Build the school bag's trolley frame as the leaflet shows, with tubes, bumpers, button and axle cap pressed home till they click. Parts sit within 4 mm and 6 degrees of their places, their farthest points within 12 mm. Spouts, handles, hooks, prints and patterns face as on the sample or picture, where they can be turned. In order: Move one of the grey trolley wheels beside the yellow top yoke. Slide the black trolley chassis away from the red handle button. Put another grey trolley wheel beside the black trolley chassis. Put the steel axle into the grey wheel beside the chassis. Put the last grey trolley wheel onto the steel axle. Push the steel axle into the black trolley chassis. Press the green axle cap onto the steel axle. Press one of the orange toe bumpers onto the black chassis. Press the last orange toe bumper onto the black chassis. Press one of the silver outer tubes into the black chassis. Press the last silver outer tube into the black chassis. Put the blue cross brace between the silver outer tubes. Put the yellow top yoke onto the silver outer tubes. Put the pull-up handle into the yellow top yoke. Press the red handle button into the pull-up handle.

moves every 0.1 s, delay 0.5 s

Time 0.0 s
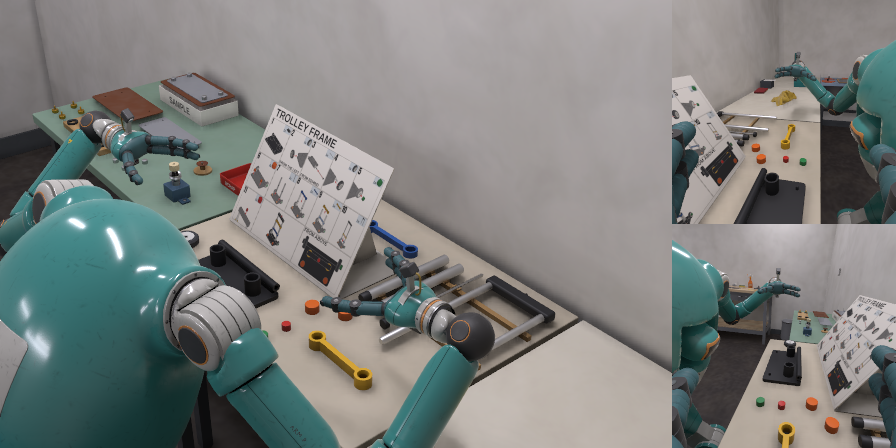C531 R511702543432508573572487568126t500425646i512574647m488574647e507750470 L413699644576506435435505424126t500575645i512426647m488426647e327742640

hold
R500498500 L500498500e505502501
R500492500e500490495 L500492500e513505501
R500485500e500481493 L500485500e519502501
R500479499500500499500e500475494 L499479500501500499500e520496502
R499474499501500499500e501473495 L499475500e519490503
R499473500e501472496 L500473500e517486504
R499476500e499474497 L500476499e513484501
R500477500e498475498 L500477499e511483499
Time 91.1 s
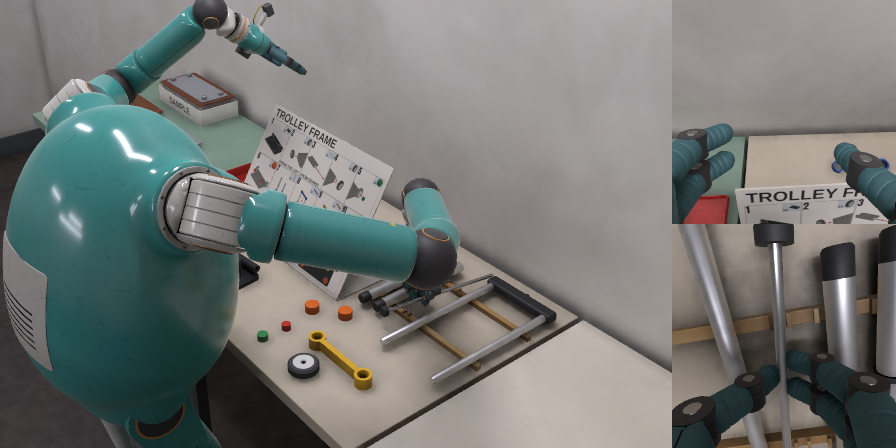C531 R544752599504600503450500586002t500489645i512509647m488509647e536680525 L474668705564564542555501416076t500547646i512454647m488454647e379677690

R497452497500507500500
R497451497500508499500
R497453497500508500500
R498452498500508500500
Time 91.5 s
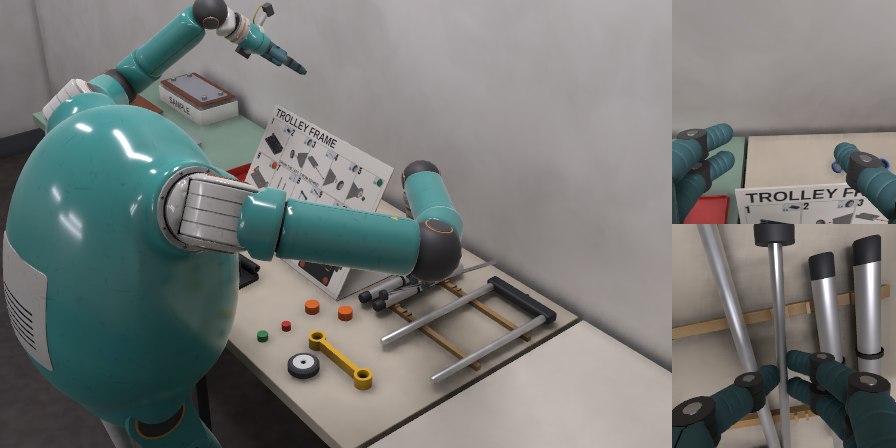C531 R544741599504600503453499588002t500489645i512509647m488509647e537674524 L474668705564564542555501416076t500547646i512454647m488454647e379677690

R498452498499507500500
R497452497499507500500
R497453497500508500500e500473503
R497455498500507499500e499466501
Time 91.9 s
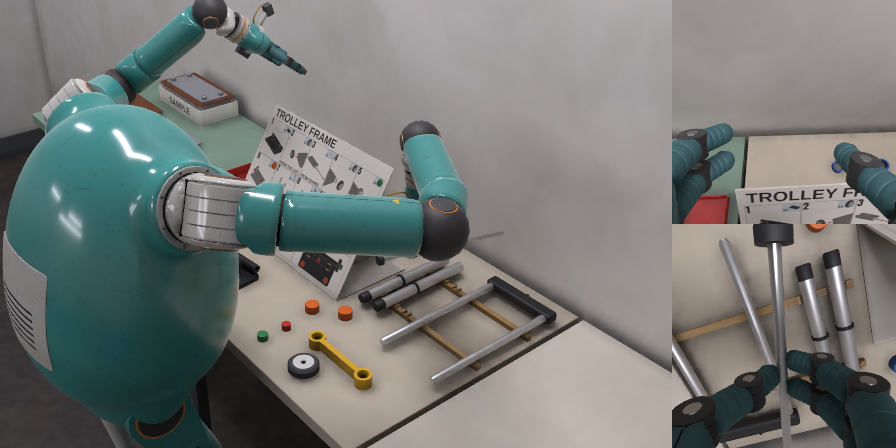C531 R542720598505600502463500593002t500489645i512509647m488509647e539664523 L474668705564564542555501416076t500547646i512454647m488454647e379677690

R498462498500506499500e498469501
R499471498500505500500e497476501
R500484499e498487500
Re499495501
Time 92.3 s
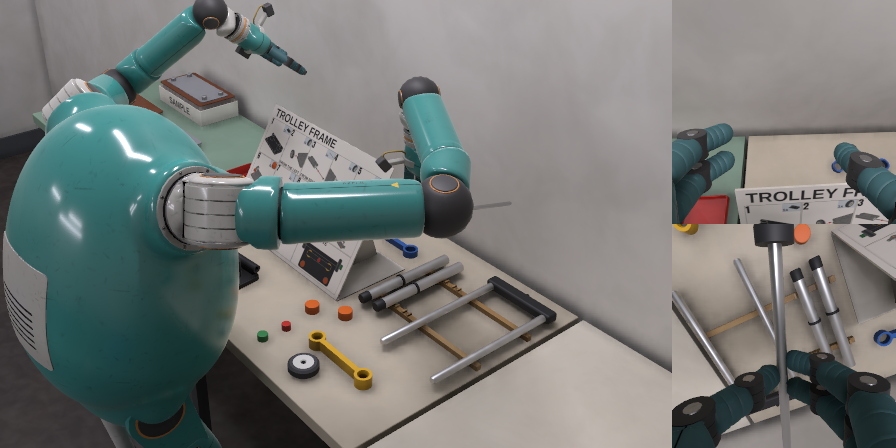C531 R541699596506600501474500596002t500489645i512509647m488509647e540654523 L474668705564564542555501416076t500547646i512454647m488454647e379677690

hold
hold
hold
B499502500
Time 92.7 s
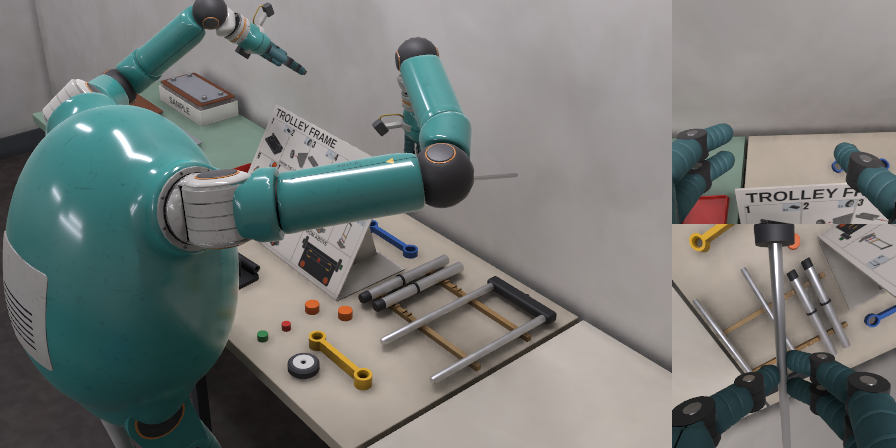C531 R540682596506600501483500599002t500489645i512509647m488509647e539641524 L474668705564564542555501416076t500547646i512454647m488454647e379677690

B498504500
B496507500
B495511500
B493514500
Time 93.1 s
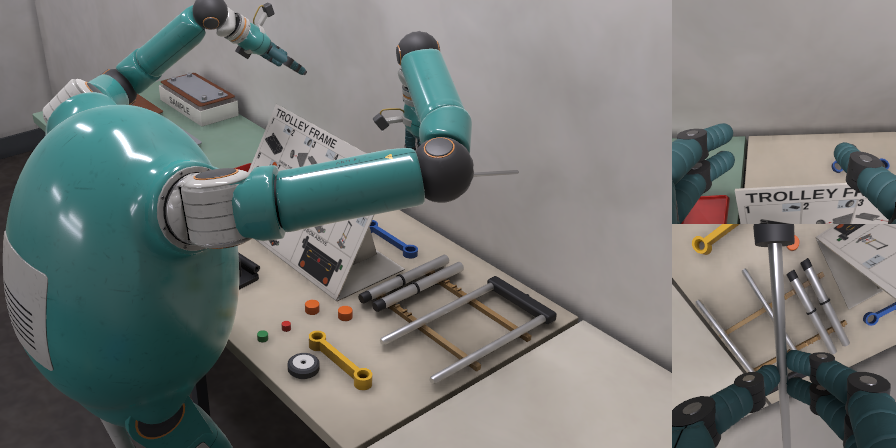C531 R540681596506600501484500599002t500489645i512509647m488509647e539640524 L474668705564564542555501416076t500547646i512454647m488454647e379677690

B491517500
B490520500
B489523500
B488525500
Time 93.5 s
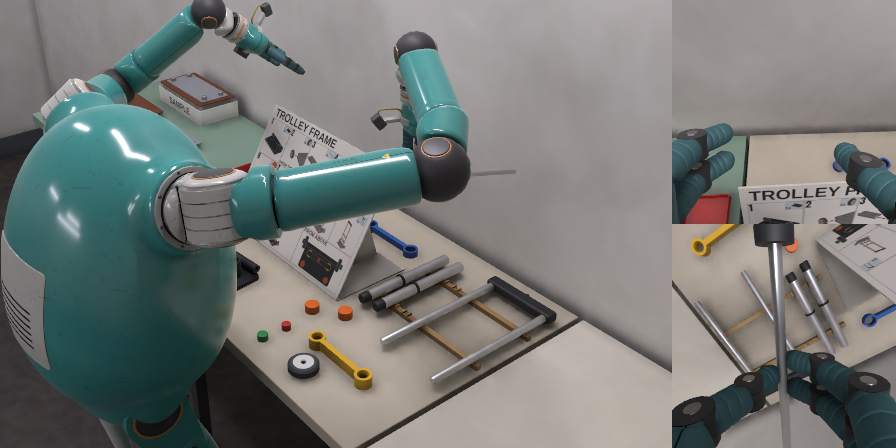C531 R539681596506600501483500599002t500489645i512509647m488509647e537640524 L473668706564564542555501416076t500547646i512454647m488454647e378677691

B487527500
B486529500
B485531499
B483533499
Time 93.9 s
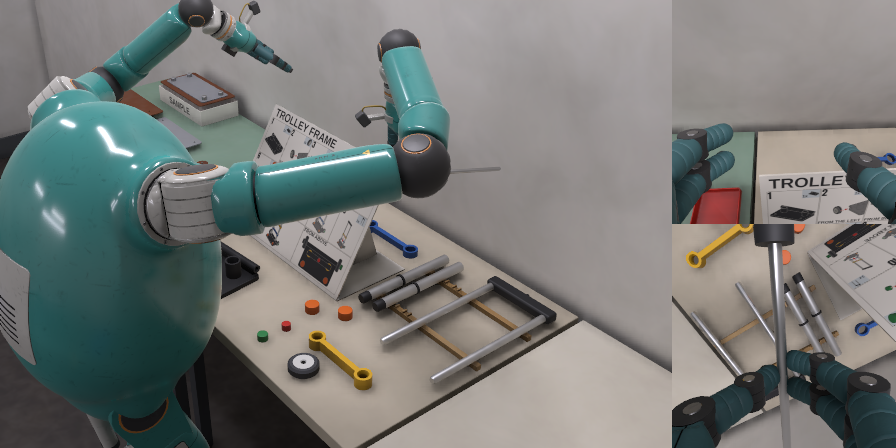C531 R531681600506600501483500599002t500489645i512509647m488509647e530640528 L465668709564564542555501416076t500547646i512454647m488454647e370677694

B482534500
B482536500
B482537500
B482538500
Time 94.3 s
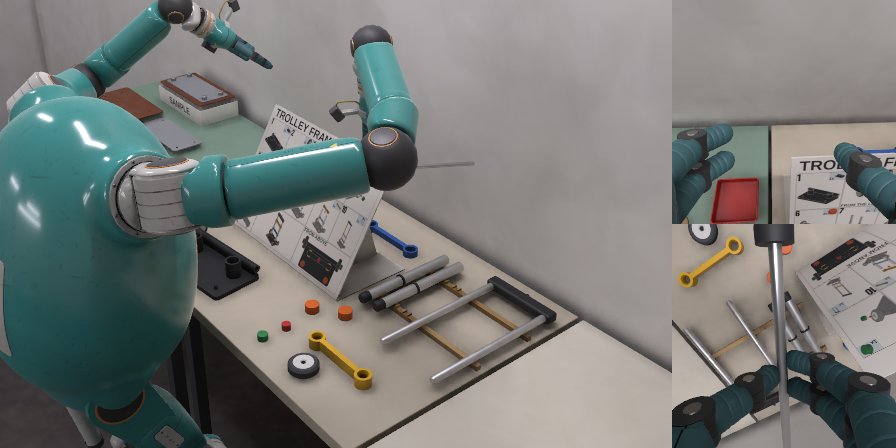C531 R519681605506600501483500599002t500489645i512509647m488509647e518640534 L453668715564564542555501416076t500547646i512454647m488454647e358677700

B481538500
B481538500
B481539500
B481539499
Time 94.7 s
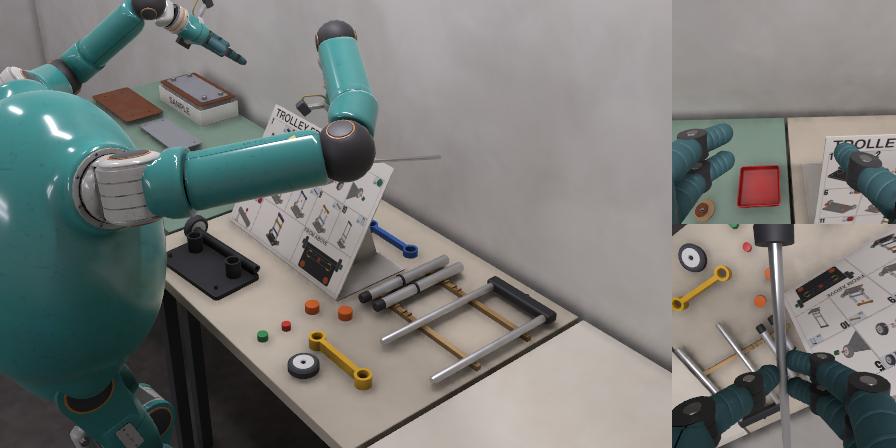C531 R504681612506600501484500599002t500489645i512509647m488509647e502640540 L438667722564564542554501416076t500547646i512454647m488454647e343677707

B481538499
B481537500
R500500499 B482537500
B483535500
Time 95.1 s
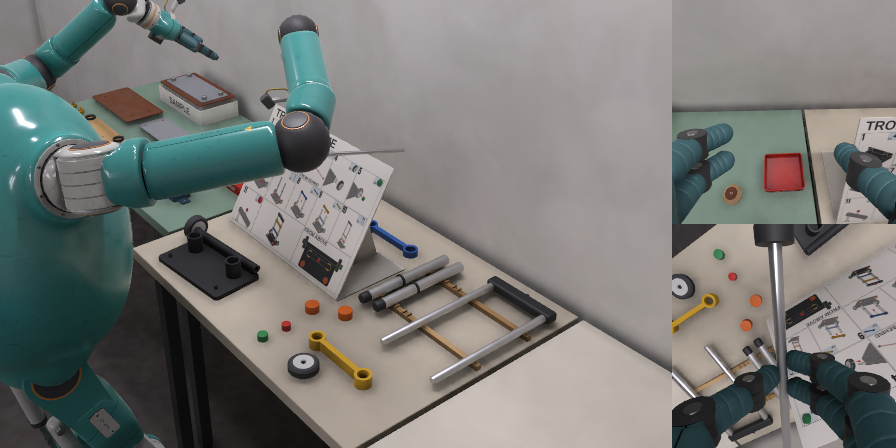C531 R487681620506600501484500599002t500489645i512509647m488509647e485640548 L421668730564564542554501416076t500547646i512454647m488454647e326677715

B483533500
B484532500
Ri500487494 B485531500
B486528500
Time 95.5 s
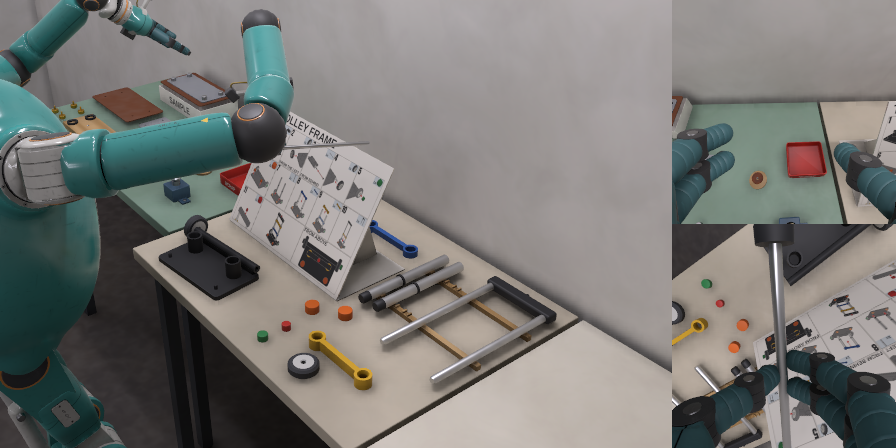C531 R470681628506600501484500599002t500489645i512509647m488509647e468640556 L404668738564564542554501416076t500547646i512454647m488454647e309677723

B487525500
B489523500
B490521500
B491518499
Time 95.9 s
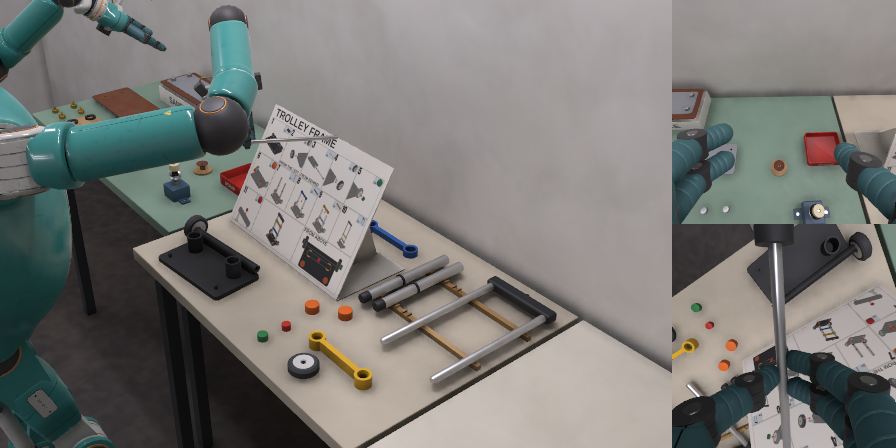C531 R454681635506600501484500599002t500489645i512509647m488509647e453640563 L389668745564564542554501416076t500547646i512454647m488454647e294677730

B493515499
B494512500
B496508500
B497505500
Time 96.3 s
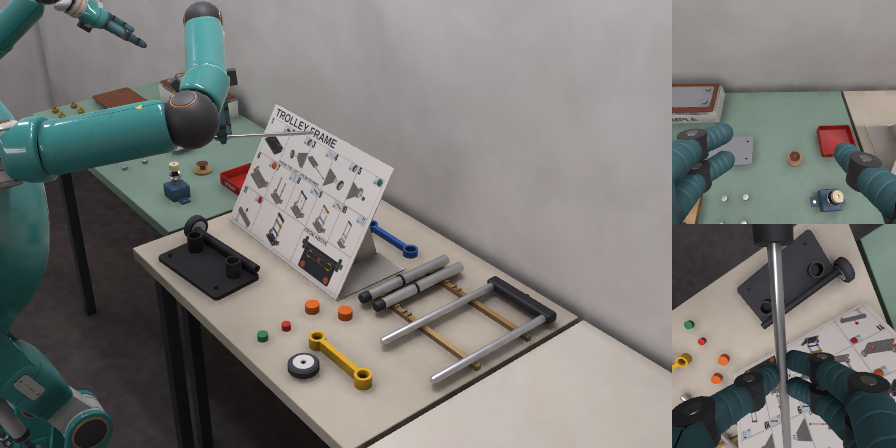C531 R443681641506600501484500599002t500489645i512508646m488509647e441640569 L377668750564564542554501416076t500547646i512454647m488454647e282677736

hold
hold
hold
hold
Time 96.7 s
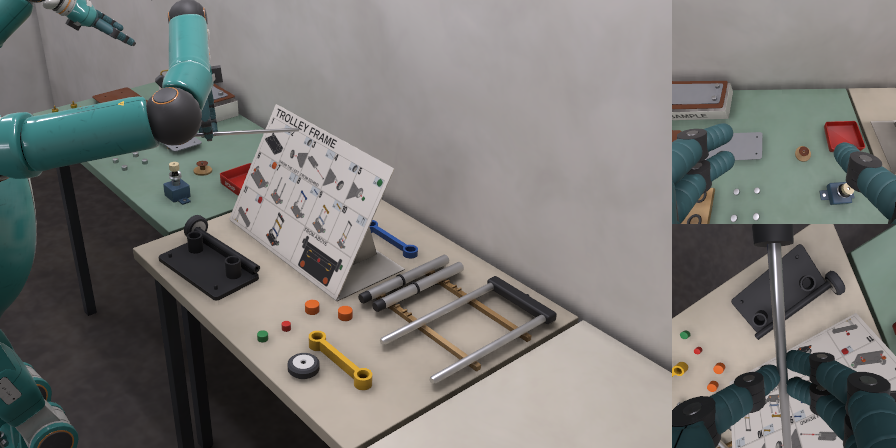C531 R436681644506600501484500599002t500489645i512508646m488509647e434640572 L370668754564564542554501416076t500547646i512454647m488454647e275677739

hold
hold
R492508509500504500500
R483517519500508500500
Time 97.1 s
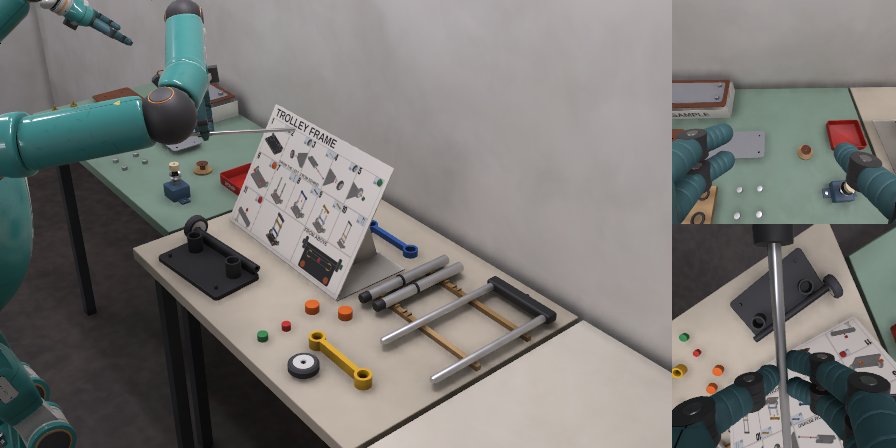C531 R434681644506600501484500599002t500489645i512508646m488509647e433640572 L369668754564564542554501416076t500547646i512454647m488454647e274677740

R476524527500510499500
R473527531500512499500
R471529532500513499500
R471528532501514499500
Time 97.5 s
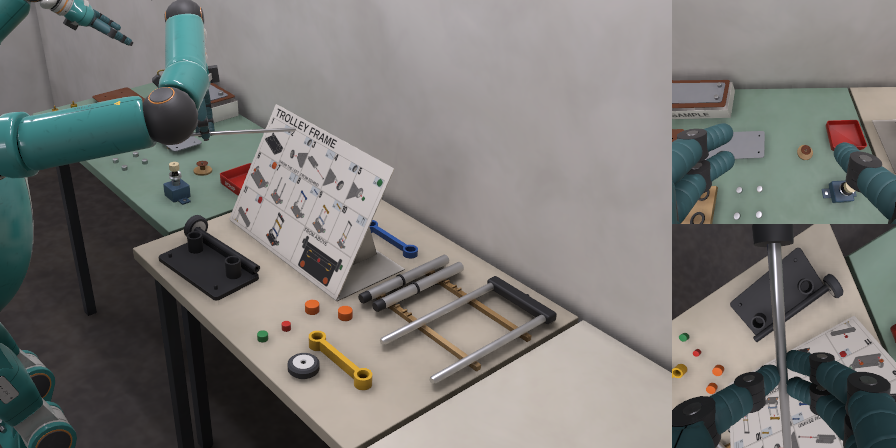C531 R434681645506600501485500599002t500489645i512508646m488509647e433640572 L369668754564564542554501416076t500547646i512454647m488454647e274677740

R471529532501514500500
R471529532501513500500e488512536
R471529532500513499500
R471528532501513499500
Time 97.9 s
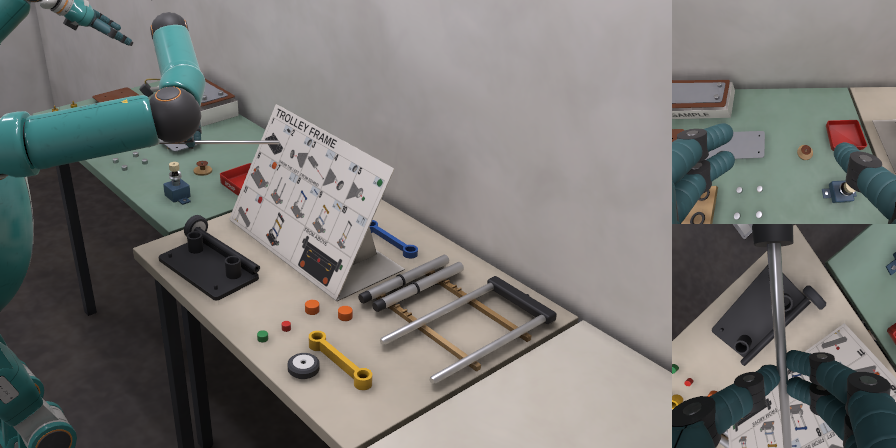C531 R423692657507600499501501600002t500489645i512508646m488509647e432645584 L369668754564564542554501416076t500547646i512454647m488454647e274677740

R471529531501513500500
R472528532501513499500
R471528532500513499500
R471528532500513499500
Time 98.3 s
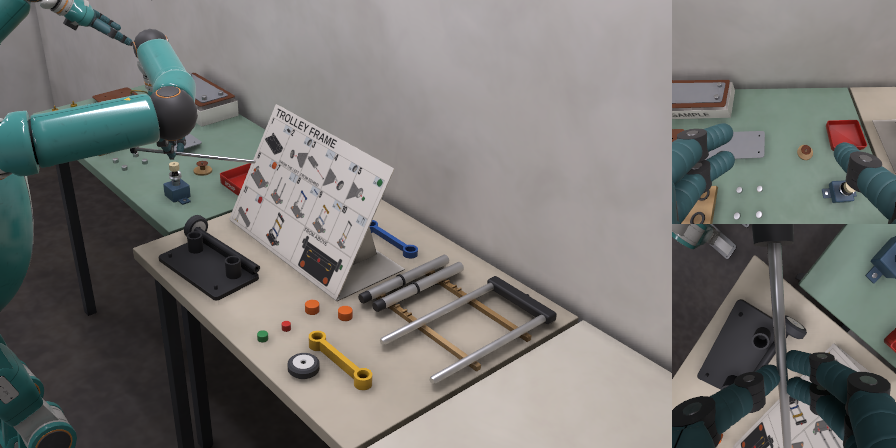C531 R410705671508600497522501597002t500489645i512508646m488509647e428651600 L369668754564564542554501416076t500547646i512454647m488454647e274677740

R471529532501513499500
R471529532501513499500
R471528531501513500500e460512530
R473526530501512500500e458510528
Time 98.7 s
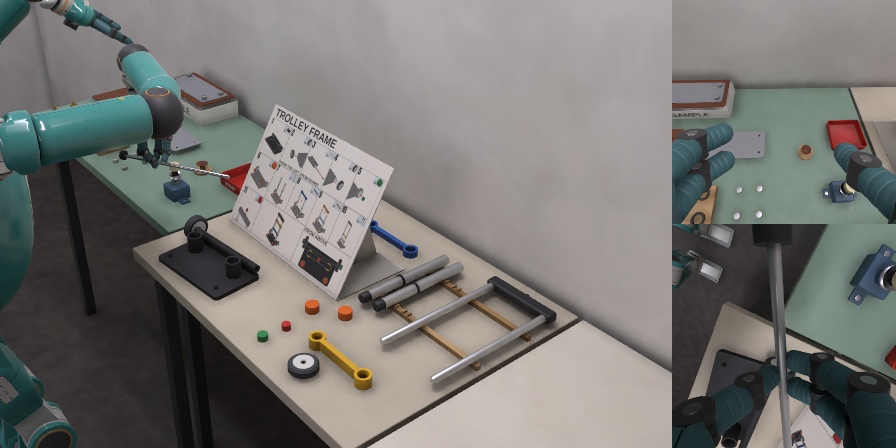C531 R398718685508600496542501591002t500489645i512508646m488509647e418658616 L369668754564564542554501416076t500547646i512454647m488454647e274677740

R477522526501511499500
R482518519500508499500
R492508510501504499500
R498502503
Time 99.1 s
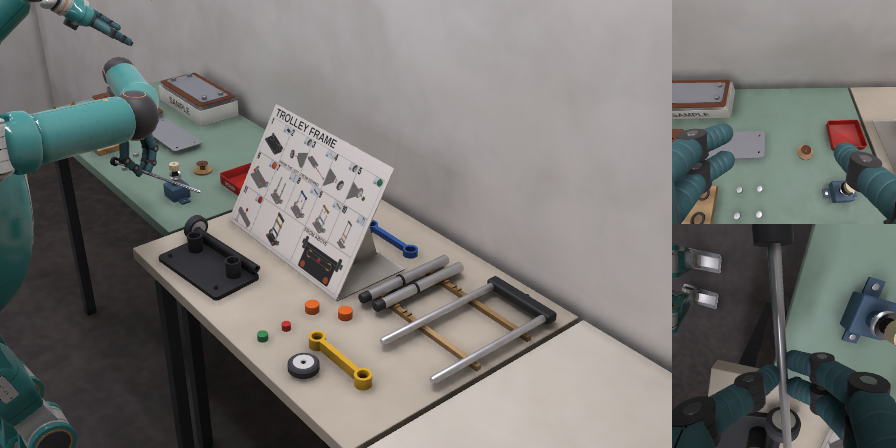C531 R385732699508599493559501580002t500489645i512508646m488509647e403666631 L369668754564564542554501416076t500547646i512454647m488454647e274677740

hold
hold
R505508501500501500500
R511517501
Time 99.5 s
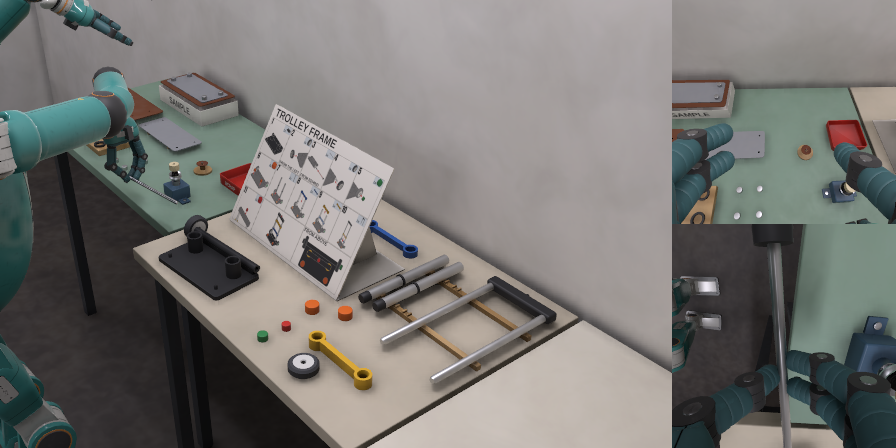C531 R375740709507599492570500571002t500489645i512508646m488509647e385670641 L369668754564564542554501416076t500547646i512454647m488454647e274677740

R513520501499501500500
R513519501500502500500
R511517501
R511515499500501500500
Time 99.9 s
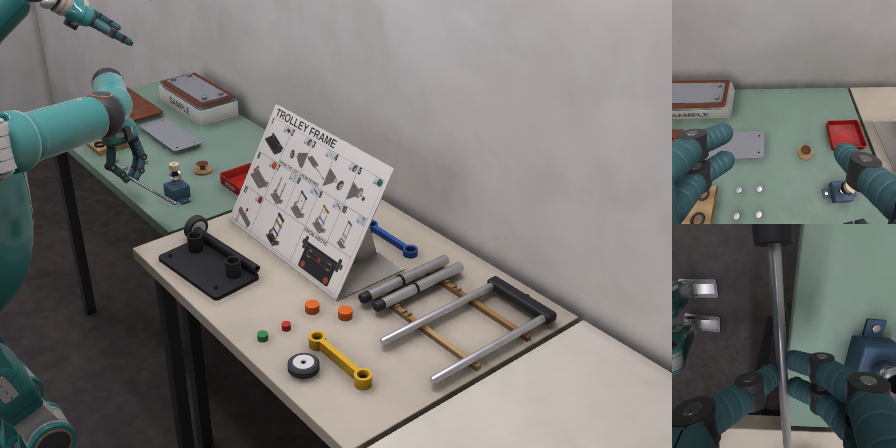C531 R376741710508599493571499570002t500489645i512508646m488509647e384670642 L369668754564564542554501416076t500547646i512454647m488454647e274677740

R508510497
R506506495
R504503496
R504501497
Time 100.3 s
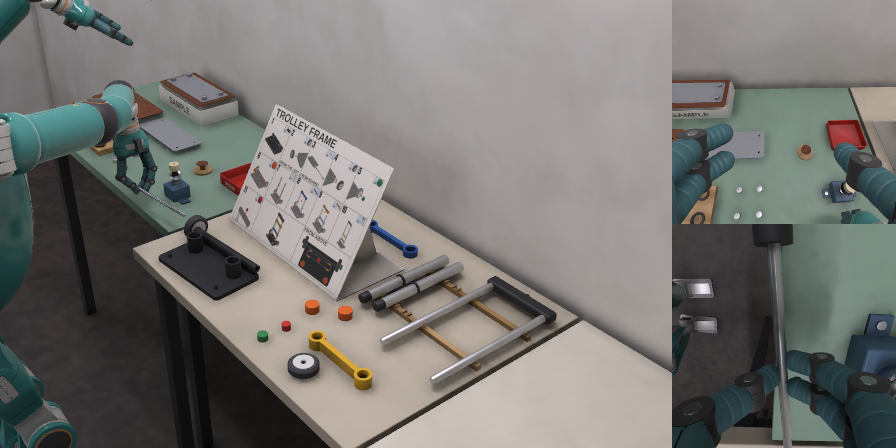C531 R381750710507599492573500568002t500489645i512508646m488509647e380674642 L369668754564564542554501416076t500547646i512454647m488454647e274677740

R503501497
R503501496
R503501496
R503500496
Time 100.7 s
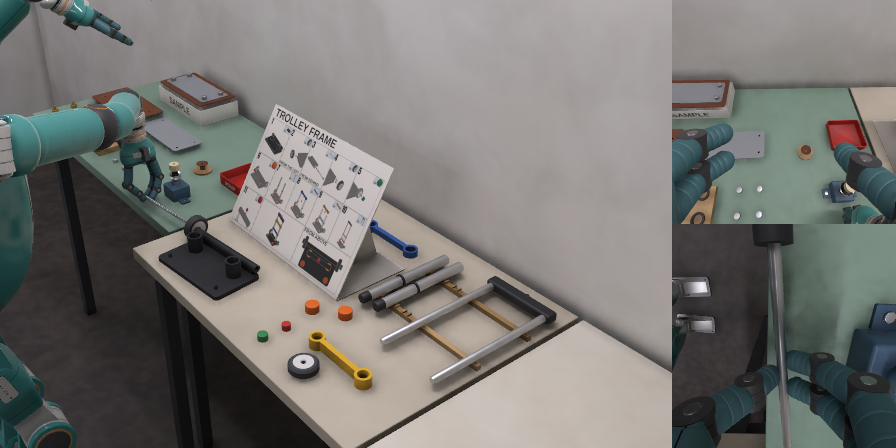C531 R385754709507599492573500568002t500489645i512508646m488509647e380677641 L369668754564564542554501416076t500547646i512454647m488454647e274677740

R503499496
R503499496
R502499496
R502500495
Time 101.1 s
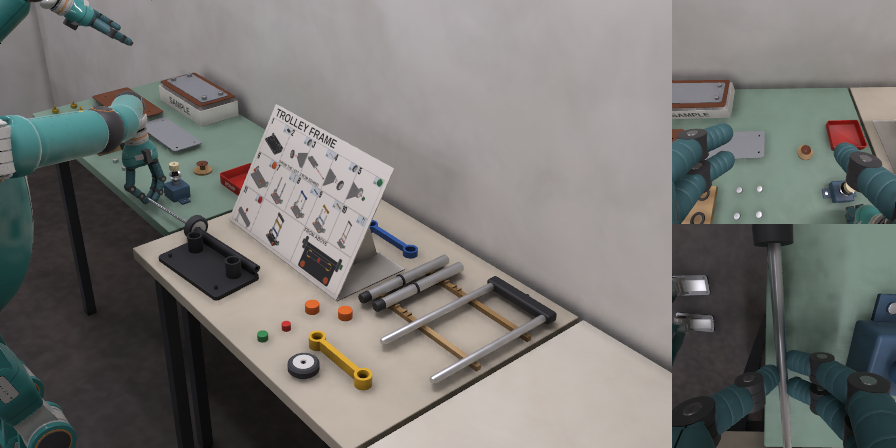C531 R386755707507599492573500568002t500489645i512508646m488509647e383678640 L369668754564564542554501416076t500547646i512454647m488454647e274677740

R501500494
R500499494
R501499495
R502500496
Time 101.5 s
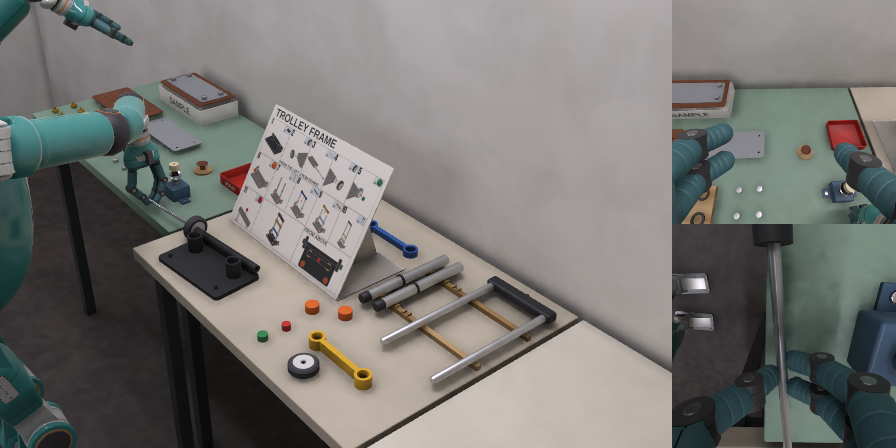C531 R387755705507599492573500568002t500489645i512508646m488509647e387678638 L369668754564564542554501416076t500547646i512454647m488454647e274677740

R504500496
R504499496
R504499496e506496498
R503499496
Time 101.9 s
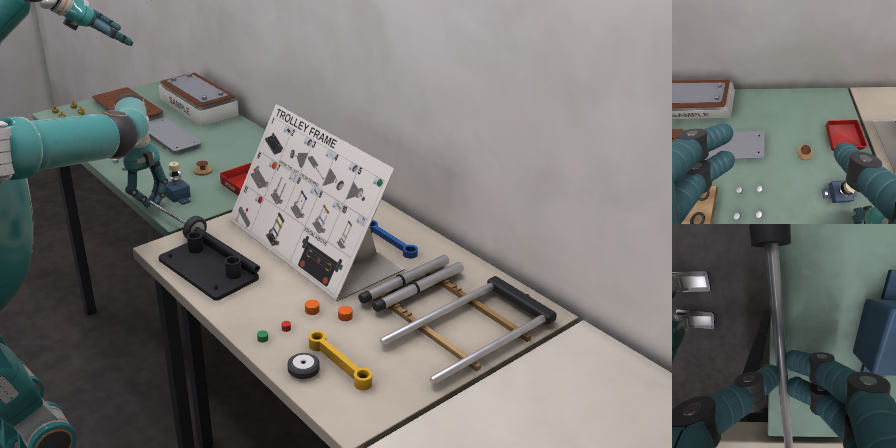C531 R388754703507599492573500568002t500489645i512508646m488509647e390678636 L369668754564564542554501416076t500547646i512454647m488454647e274677740

R502499498
hold
hold
hold
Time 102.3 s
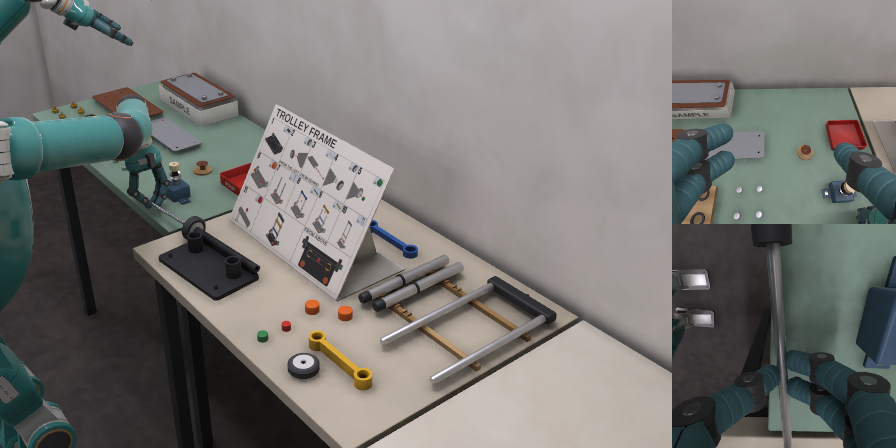C531 R389754701507599492573500568002t500489645i512508646m488509647e393678634 L369668754564564542554501416076t500547646i512454647m488454647e274677740

R504499497
R507499494
R510499491500501500500
R511499490
R513499488
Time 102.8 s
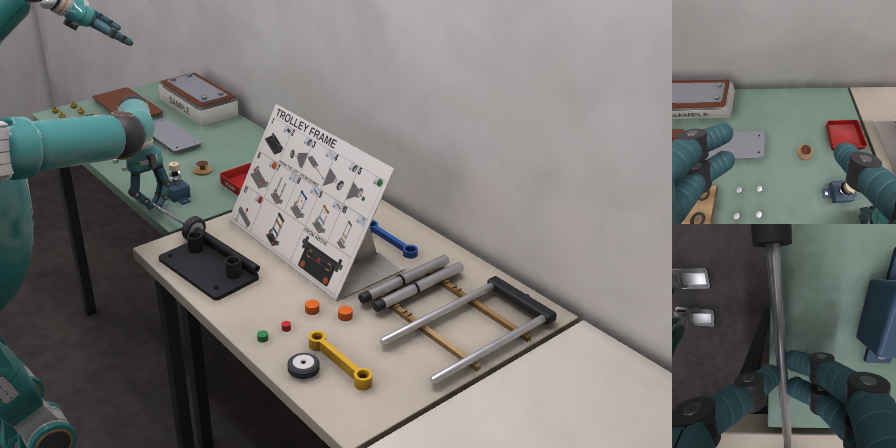C531 R390754700507599492573500568002t500489645i512508646m488509647e395678634 L369668754564564542554501416076t500547646i512454647m488454647e274677740

R512500487
R512500486
R513500486
R513500486
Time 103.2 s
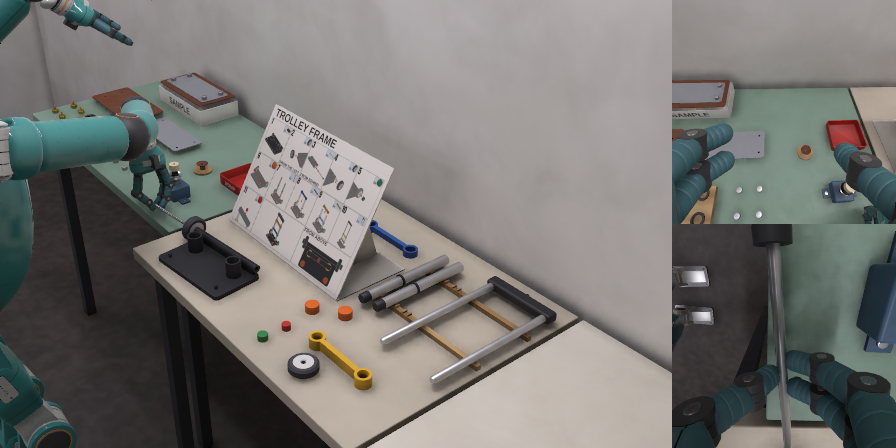C531 R392754698507599492573500568002t500489645i512508646m488509647e398678632 L369668754564564542554501416076t500547646i512454647m488454647e274677740

R513500486
R513500486
R513500486
R513499486e512496487
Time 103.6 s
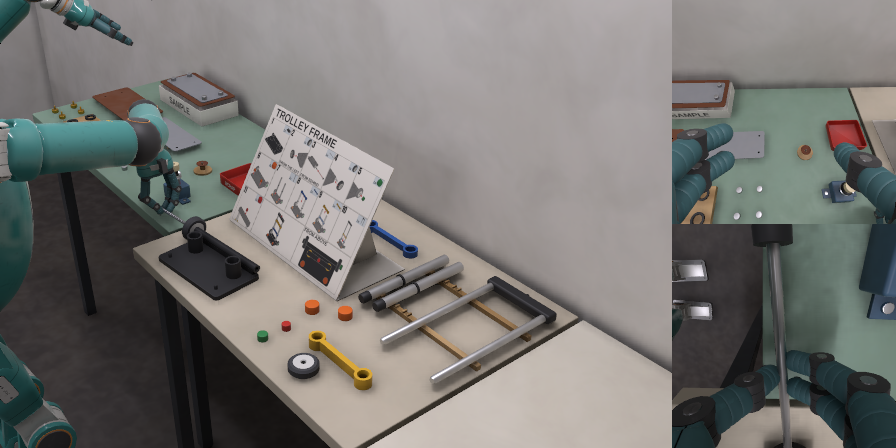C531 R398754692507599492574500568002t500489645i512508646m488509647e405678626 L369668754564564542554501416076t500547646i512454647m488454647e274677740

R513499486e512495487
R513500486
R511500487
R506499492
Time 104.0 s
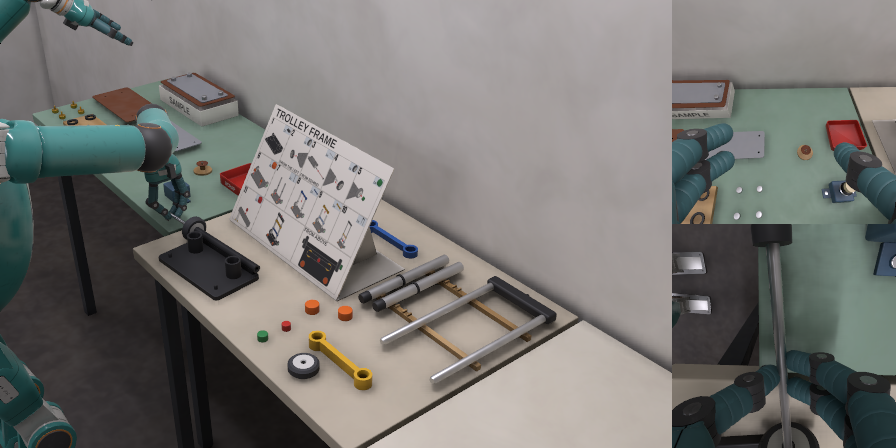C531 R404754686507599492574500568002t500489645i512508646m488509647e411678620 L369668754564564542554501416076t500547646i512454647m488454647e274677740

R502500497
hold
hold
Rt500510496i500492496m500492497
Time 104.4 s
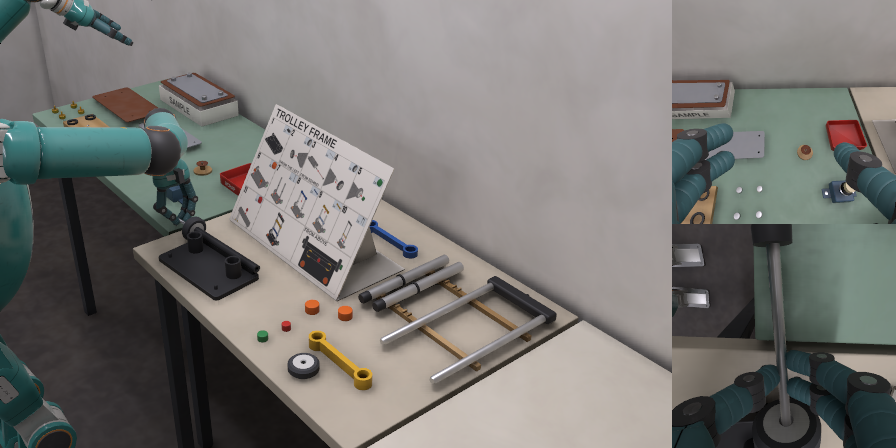C531 R410754680507599492574500568002t500489645i512508646m488509647e416677614 L369668754564564542554501416076t500547646i512454647m488454647e274677740

Rt500502499i500498499m500498499
Rt500499500i500501500m500501500
Rt500498500i500502500m500502500
Rt500497500i500503500m500503500
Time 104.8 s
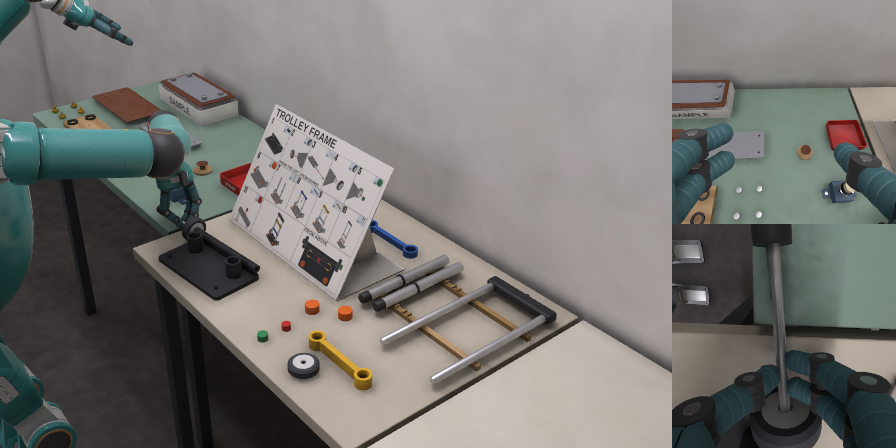C531 R411754678507599492574500568002t500489645i512508646m488509647e417677612 L369668754564564542554501416076t500547646i512454647m488454647e274677740

Rt500495500i500506500m500507500
Rt500493500i500508500m500508500
Rt500496500
Rt500498500i500504500
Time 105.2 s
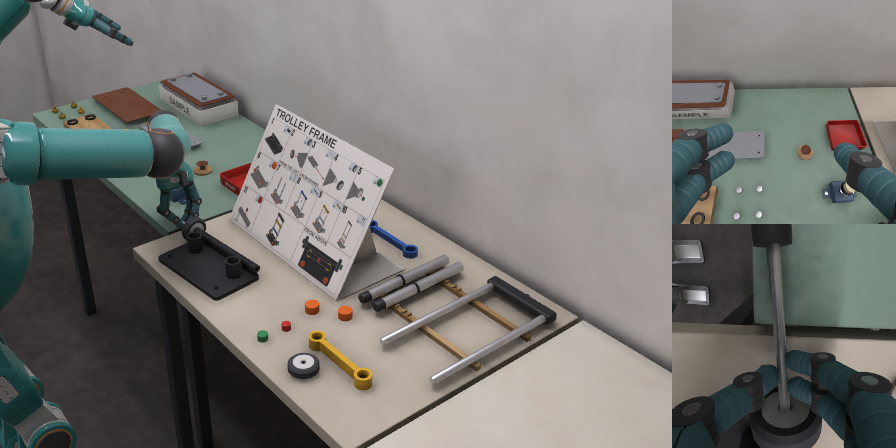C531 R411754678507599492574500568005t500488645i512509647m488510647e417677612 L369668754564564542554501416076t500547646i512454647m488454647e274677740

Rm500501499
hold
hold
R500497500
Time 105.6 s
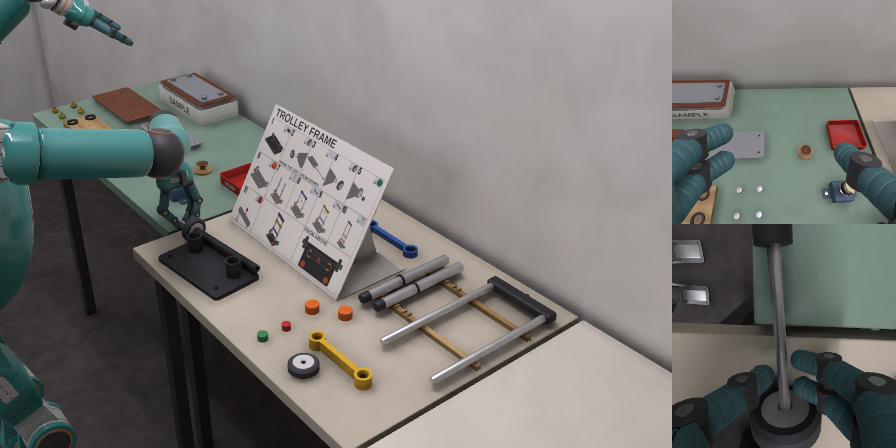C531 R411754678507599492574500568015t500483646i512515647m488515647e417677612 L369668754564564542554501416076t500547646i512454647m488454647e274677740

R500489500
R500481500
R500477500
R500477500
R500478500
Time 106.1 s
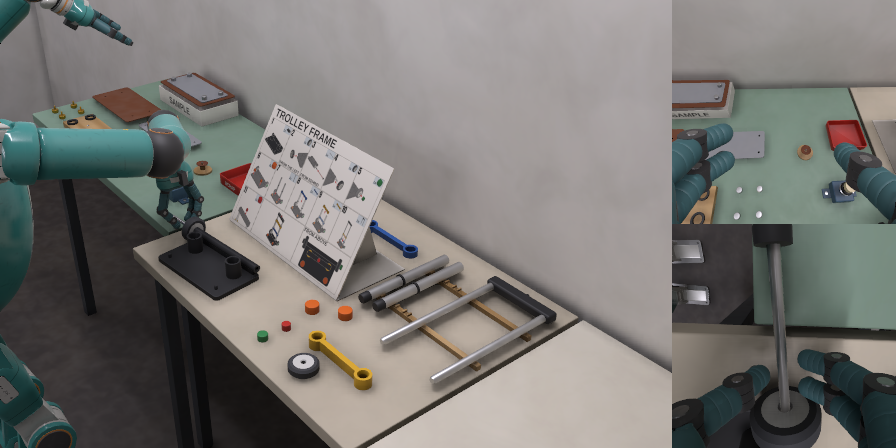C531 R411754678507599492574500568020t500481646i512518647m488518646e417677612 L369668754564564542554501416076t500547646i512454647m488454647e274677740

R500481500
R500489500
R500497500
hold
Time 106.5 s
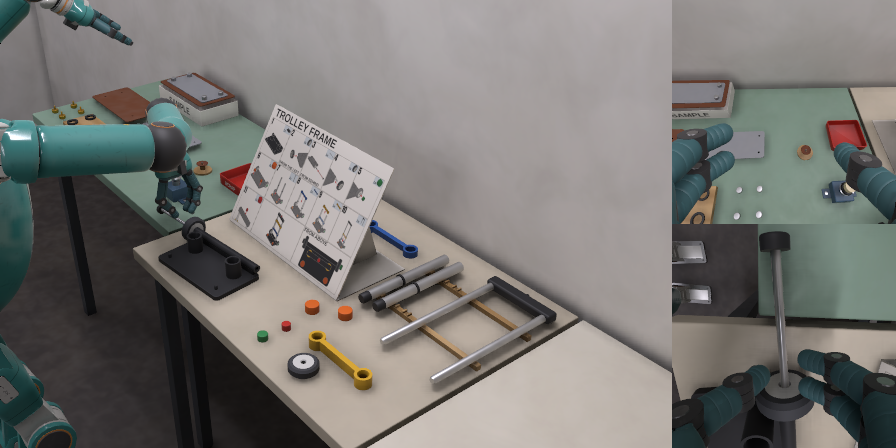C531 R411745678508599492574500568021t500481646i512518647m488518646e419673611 L369668754564564542554501416076t500547646i512454647m488454647e274677740

hold
R503499487499505500500t500494500i500506500m500506500
R506498473499509500500t500485500i500514500m500514500e513496478
R508497469499511500500t500478500i500522500m500522500
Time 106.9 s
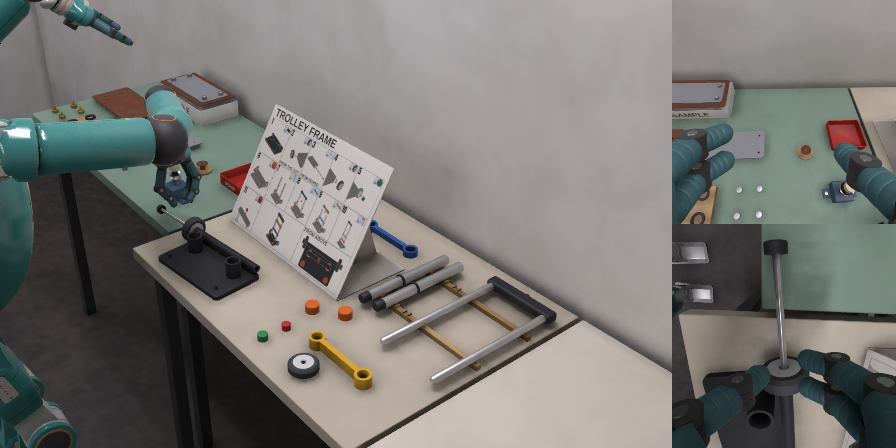C531 R411739678507599492574500568021t500481646i512518647m488518646e420669611 L369668754564564542554501416076t500547646i512454647m488454647e274677740

R506498472499510501500t500479500i500521500m500521500
R503499484
R501499495500502500500
R500500500
hold
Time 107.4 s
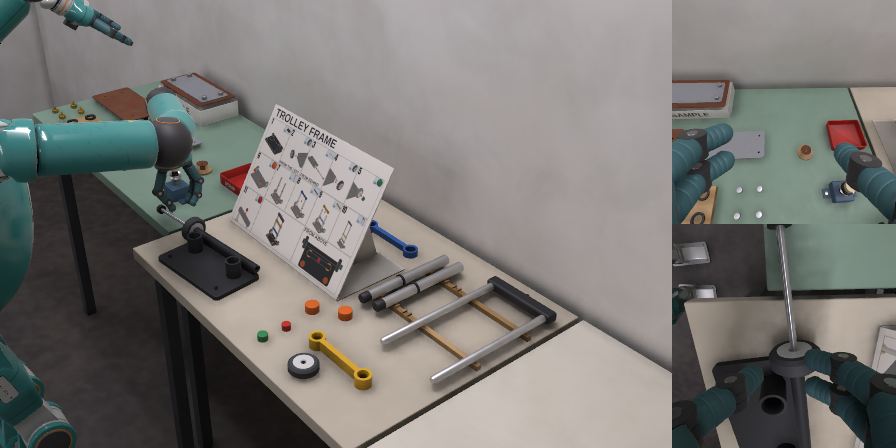C531 R413738670507599491579500561037t500472646i512526647m488526646e423669606 L369668754564564542554501416076t500547646i512454647m488454647e274677740

hold
B502496500
B505491501
B508485501
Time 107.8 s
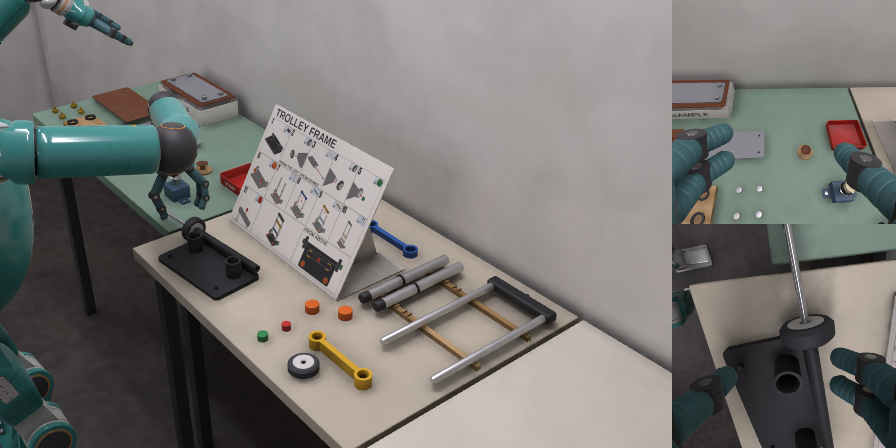C531 R414738664506599490584501555071t500455646i512543647m488543646e426668599 L369668754564564542554501416076t500547646i512454647m488454647e274677740

B511479501
B513473502
B515470503
B517467502
B518466502
